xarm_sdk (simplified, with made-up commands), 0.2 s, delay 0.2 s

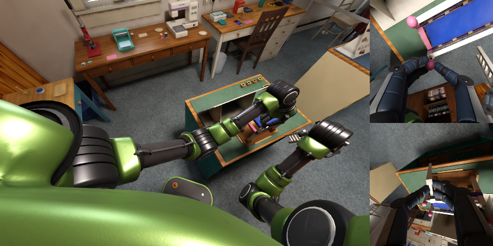R 503 -456 274, 34 -14 -93, -48 82 -30, 2, tips 0 -10 145, 12 8 146, -12 9 146. L 520 -287 262, 0 0 -100, 20 -98 0, 9, tips 0 13 145, 12 -13 147, -12 -12 147. Base. Camera 97 17 835, 47 15 -87, 30 -96 0
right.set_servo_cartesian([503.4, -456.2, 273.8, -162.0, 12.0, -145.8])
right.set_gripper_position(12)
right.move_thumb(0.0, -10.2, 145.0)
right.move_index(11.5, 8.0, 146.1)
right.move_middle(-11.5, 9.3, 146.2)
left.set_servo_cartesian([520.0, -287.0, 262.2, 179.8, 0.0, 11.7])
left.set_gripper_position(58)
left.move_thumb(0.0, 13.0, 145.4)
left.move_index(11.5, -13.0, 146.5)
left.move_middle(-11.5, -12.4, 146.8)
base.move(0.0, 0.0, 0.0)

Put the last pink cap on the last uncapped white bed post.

right.set_servo_cartesian([503.5, -456.2, 273.9, -162.0, 11.9, -145.8])
right.set_gripper_position(1)
right.move_thumb(0.0, -1.9, 141.7)
right.move_index(11.5, 0.9, 143.1)
right.move_middle(-11.5, 3.3, 144.1)
left.set_servo_cartesian([520.0, -287.3, 250.2, 180.3, 0.1, 11.2])
left.set_gripper_position(0)
left.move_thumb(0.0, 3.7, 142.0)
left.move_index(11.5, -3.3, 142.7)
left.move_middle(-11.5, -6.5, 144.9)
base.move(0.1, 0.2, 0.0)
